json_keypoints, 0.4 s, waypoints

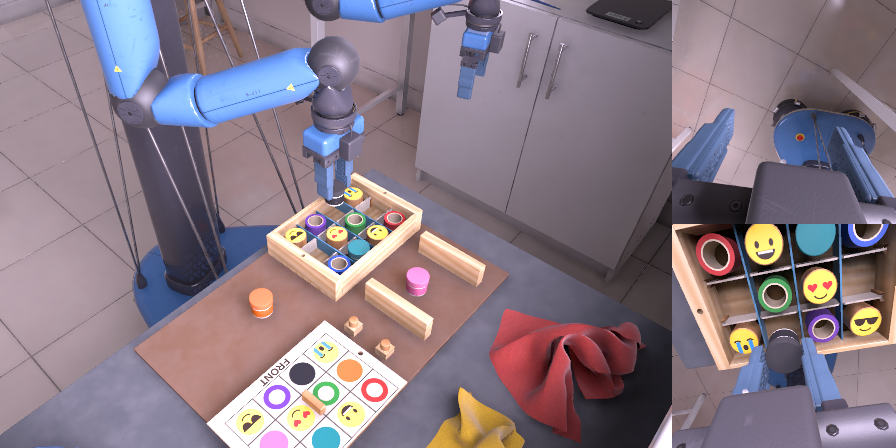R 367 -132 855, 0 0 -100, -28 -96 0, 35. L 481 300 855, 0 0 -100, 0 -100 0, 94. Base. Camera 702 -821 1490, -31 65 -69, 90 43 0
{"right": {"points": [367.2, -132.3, 974.9, 375.0, -106.0, 854.9, 359.8, -158.5, 854.9]}, "left": {"points": [480.7, 300.3, 975.1, 480.7, 243.3, 855.1, 480.7, 357.3, 855.1]}, "base": [0.0, 0.0, 0.000]}

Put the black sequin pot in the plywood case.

{"right": {"points": [367.0, -130.7, 969.5, 374.5, -105.6, 849.5, 359.9, -155.8, 849.5]}, "base": [0.0, -0.1, 0.000]}
